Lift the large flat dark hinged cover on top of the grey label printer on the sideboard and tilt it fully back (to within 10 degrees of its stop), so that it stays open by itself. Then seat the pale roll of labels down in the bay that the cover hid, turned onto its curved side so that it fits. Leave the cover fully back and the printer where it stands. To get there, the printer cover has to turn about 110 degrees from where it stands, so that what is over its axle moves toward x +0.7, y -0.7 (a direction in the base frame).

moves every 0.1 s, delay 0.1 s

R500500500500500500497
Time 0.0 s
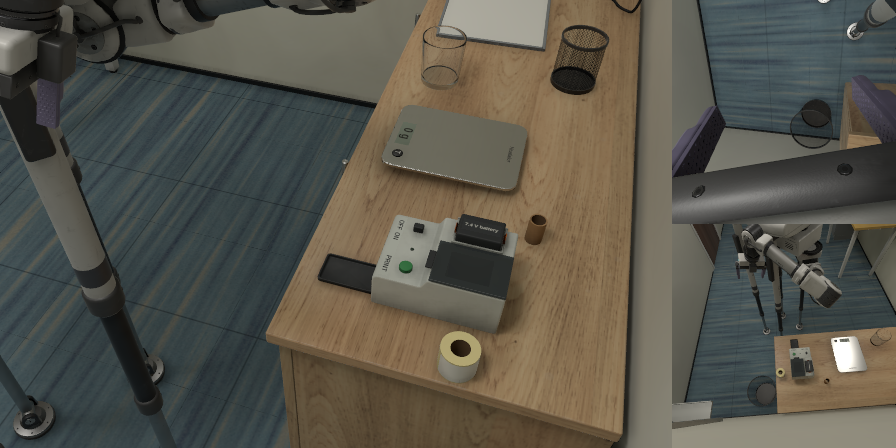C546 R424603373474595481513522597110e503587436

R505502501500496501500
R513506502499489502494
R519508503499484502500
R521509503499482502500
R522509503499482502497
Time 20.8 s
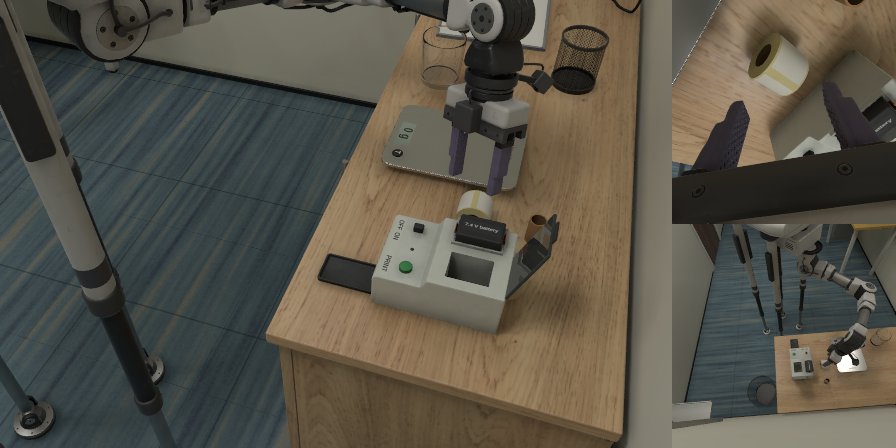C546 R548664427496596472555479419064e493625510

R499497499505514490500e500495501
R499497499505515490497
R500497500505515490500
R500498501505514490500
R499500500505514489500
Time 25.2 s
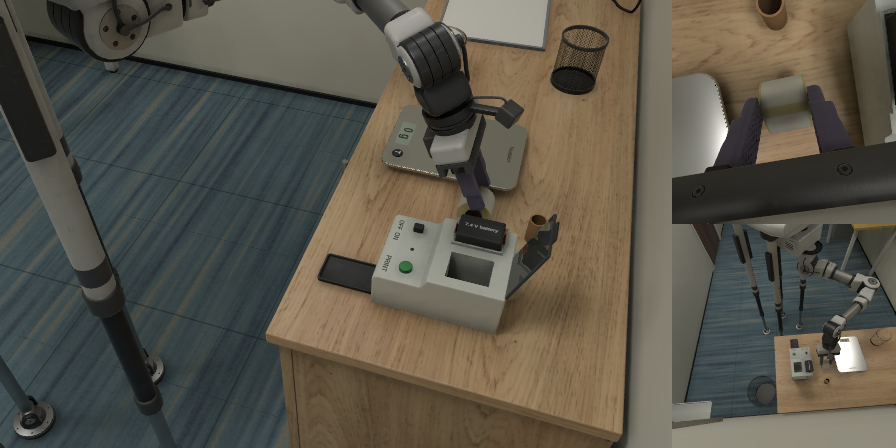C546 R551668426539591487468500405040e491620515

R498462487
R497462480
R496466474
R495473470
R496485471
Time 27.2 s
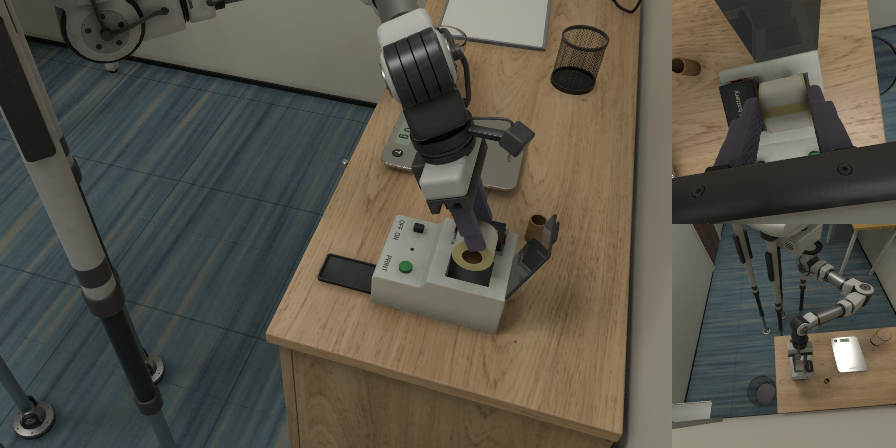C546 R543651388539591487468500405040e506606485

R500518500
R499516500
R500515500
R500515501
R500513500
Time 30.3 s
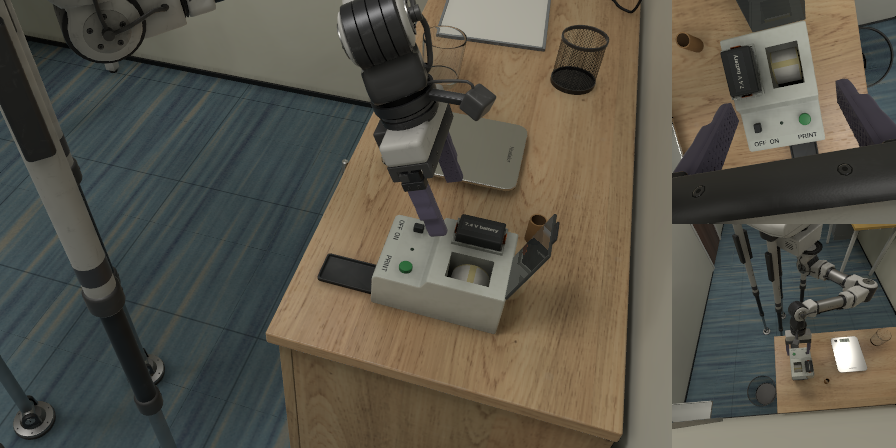C546 R532640391539591487468500405085e504602488

done
